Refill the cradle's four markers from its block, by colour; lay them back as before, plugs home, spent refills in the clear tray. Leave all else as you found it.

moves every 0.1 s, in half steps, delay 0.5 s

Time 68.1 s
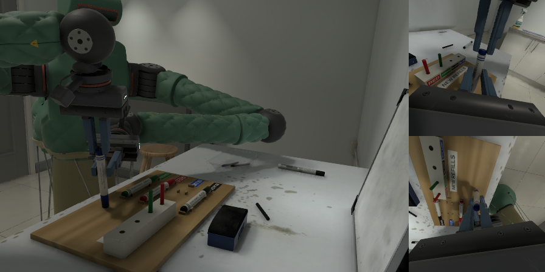C513 R450544399499597525400499500014e325502392 L450556400503524403400500497016e556546517

R498508504
R500512506 L500496500
R500516506
R498518507
R498518507
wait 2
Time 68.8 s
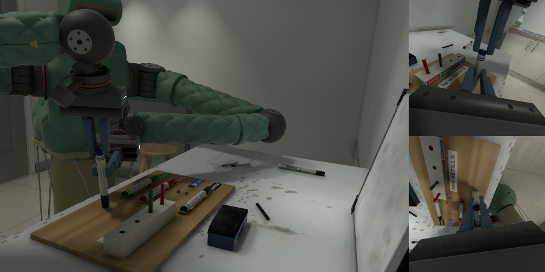C513 R450545399499597525400499500014e325502392 L450556400503524403400500497016e556546517

hold
R500512506
R500500503
R499494501
R499494501
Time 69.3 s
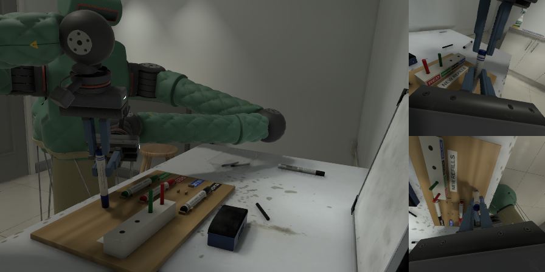C513 R450545399499597525400499500014e325502392 L450556400503524403400501497016e556546517

hold
hold
R498494504500500500512
hold
hold
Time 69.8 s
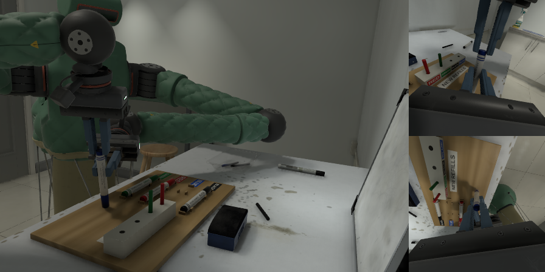C513 R450545399499597525400499500014e325502392 L450556400503524403400500497016e556546517

hold
R500494500
R500476497
R499454490e514482501 L500494503
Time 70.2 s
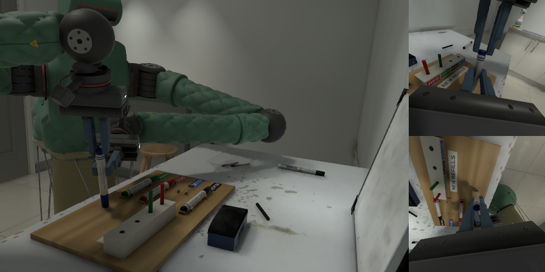C513 R450544399499597524400499500023e325502392 L450556400503524403400500497016e556546517

R497430479494500500500e514464504 L508484506509498495500
R493414468489500499500e508456506 L522476513523494487500
R486412457477500499500 L543478521547486477500e505420482
R480418448467500499500 L559488528566482469500e499404474
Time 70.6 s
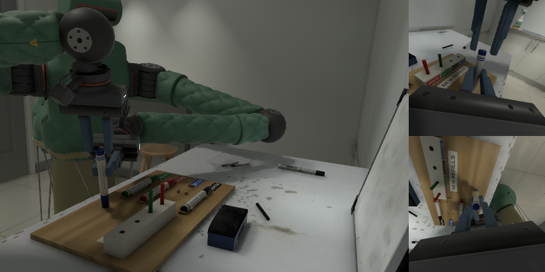C513 R450544398499597525400499500026e325502392 L450556400503524403400500497016e556546517

R483438454470500500500 L570498537577486466500
R489464472480500499500 L574508541583492470500
R495482486489500499500 L578520546589506483500
L579530550592522501500
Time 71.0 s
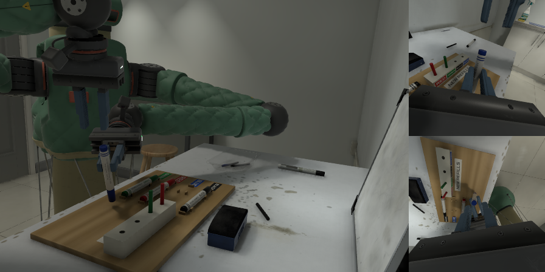C513 R449529393499598519400499500026e325494393 L453553401508534406400507494016e557540516

L576542553589534520500
R501498504 L565556549580538530500
L550562538561532529500
L527554521534518518500
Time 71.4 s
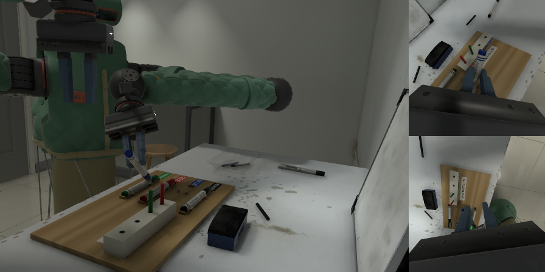C513 R446519385500600502400500500026e322486395 L466553408525569433405530495016e557518513

L509536510
L498514504504502502500
L499502501500500500500
hold
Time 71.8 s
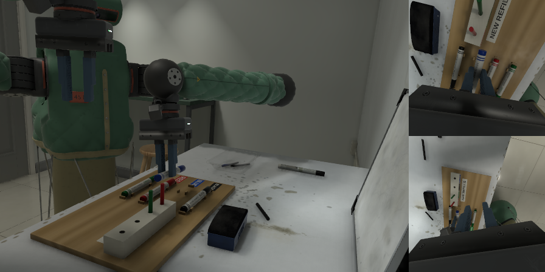C513 R446518384500600500400500500026e322485395 L483564418505599489407509535016e561515520

hold
hold
hold
L499510501
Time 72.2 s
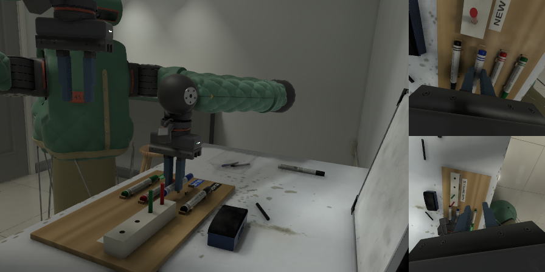C513 R446518384500600500400500500026e322485395 L485571420499600499409499541016e562520521

L499522501501500499500
L500526500
L500522500
L499512501
hold
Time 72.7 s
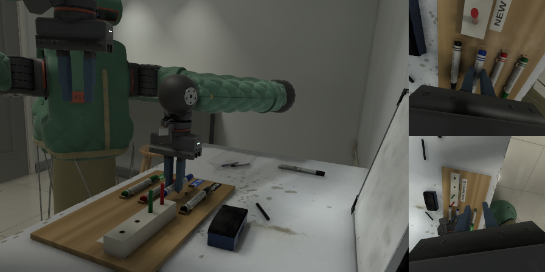C513 R446518384500600500400500500026e322485395 L485571420499600499409500540016e562520521

hold
L500498503500500500517
hold
hold
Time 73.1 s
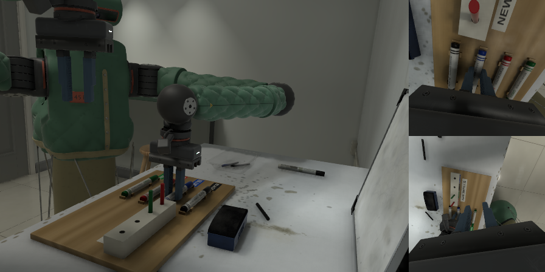C513 R446518384500600500400500500026e322485395 L485577420500600500409500540016e562523521

hold
L499492501
L494472502
L487454506
L464452516
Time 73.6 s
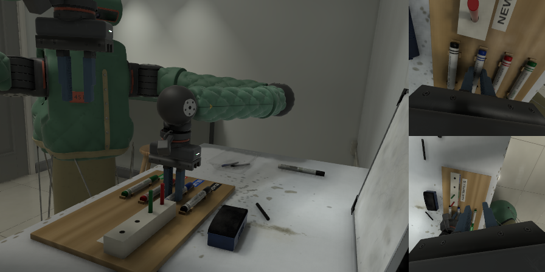C513 R446518384500600500400500500026e322485395 L485577420500600500409500540026e562523521

L443464526
L445490525
L461512519
L480516510
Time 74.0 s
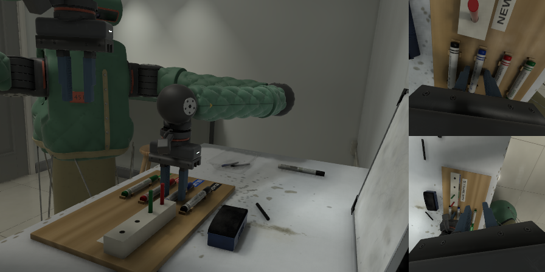C513 R446518384500600500400500500026e322485395 L485576420500600500409500540033e562522521

hold
hold
hold
hold
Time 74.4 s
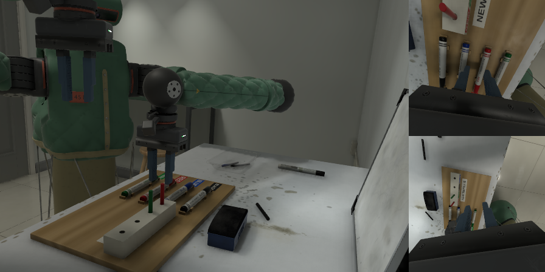C513 R446518384500600500400500500026e322485395 L476568424500600499409500540033e560520518

L499510501501500499493
L499524501e494510490
L499530501
L499524501
L499512501
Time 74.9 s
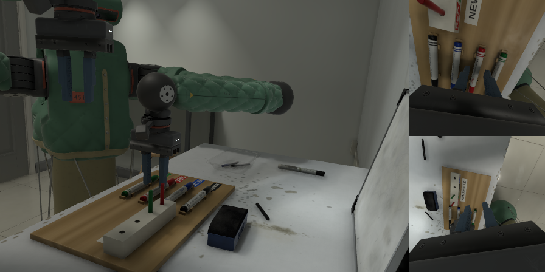C513 R446518384500600500400500500026e322485395 L473571425500600500409500540033e560521517

hold
hold
hold
hold
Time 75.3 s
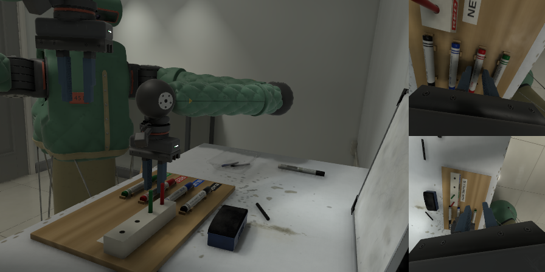C513 R446518384500600500400500500026e322486395 L473575425501600500409500540026e559522517

hold
L499498501500500500475
hold
hold
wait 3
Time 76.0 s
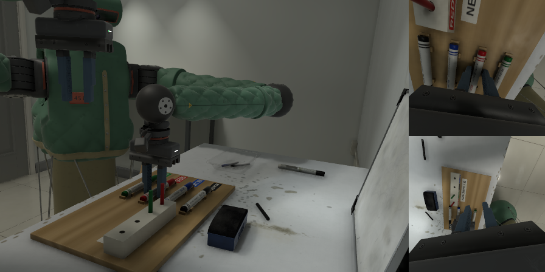C513 R446518384500600500400500500026e322485395 L473577425500600500409500540026e559523517

L501486501
L501468501
L497450500497498500500
L495436497495496497500
L488430487478488487500
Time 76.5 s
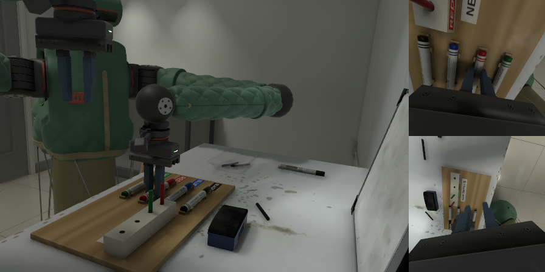C513 R446518384500600500400500500026e322485395 L473577425500600500409500540016e559523516

L476428467452476476500
L462436451429466472500
L454442442415462474500
R502508511506500500500 L450454440407470489500
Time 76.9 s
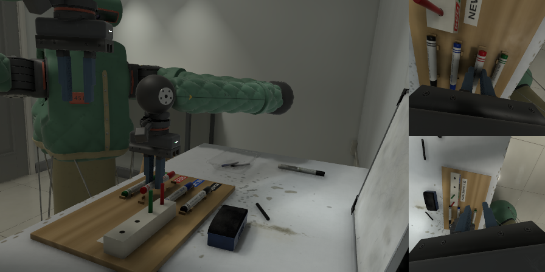C513 R446518384500600500400500500026e322485395 L473572425500600500408500540016e559521517

R508526525514500501500 L447470443409488509500e498542491
R515544538520500501500e517520493 L448482447414502523500e508564512
R518562548525500502500e521548487 L450494456419512532500e513594523
R515574553527502500500 L453504465427518535500
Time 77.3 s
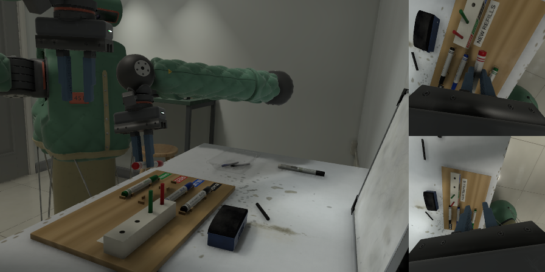C513 R446518384500600500400500500026e322485395 L467557417520591465405527516016e557513513

R512570543521500500500 L465516475444516528500
R505548527511500501500 L477522486464512516500
R499522514 L489514497483506507500
R498506507
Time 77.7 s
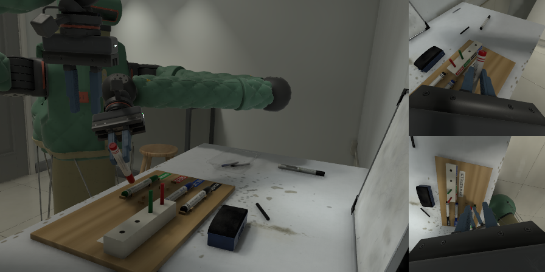C513 R448525389500599511400500500026e323487395 L456551405519555419403520491016e555518510

L499498501499500501500
R499496501501500499500
hold
hold
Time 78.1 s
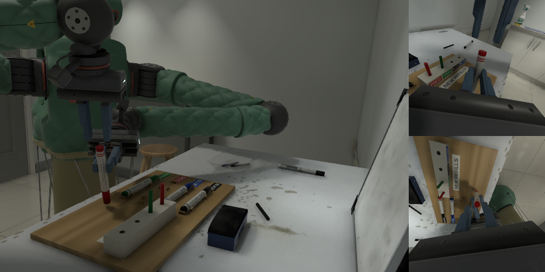C513 R450537396499597523400499500026e325498393 L450554400504527404400502496016e557538515

hold
R501508507497500500496
R499520511
R498526513
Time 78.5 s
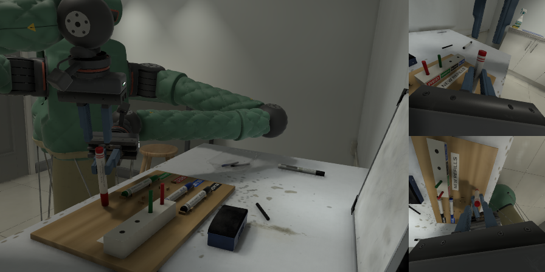C513 R450538397499597524400499501026e325499392 L450555400503524403400500497016e557541516

R499520508
R500512506
hold
hold
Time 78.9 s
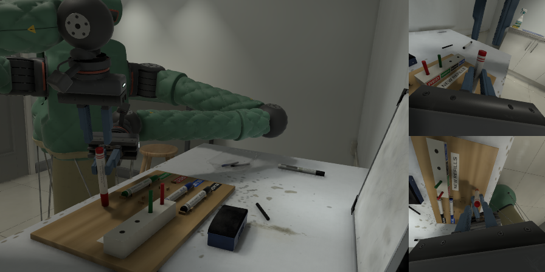C513 R450540398499597523400499501022e325499392 L450555400503524403400500497016e557541516

hold
R500498503500500500478
hold
hold
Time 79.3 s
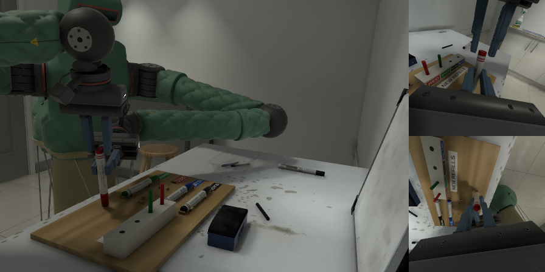C513 R450544399499597523400499501022e324502392 L450555400503525403400500497016e557541516

hold
R500490500
R499480499
R499466493e511488501 L500498503
R501456492e510480502
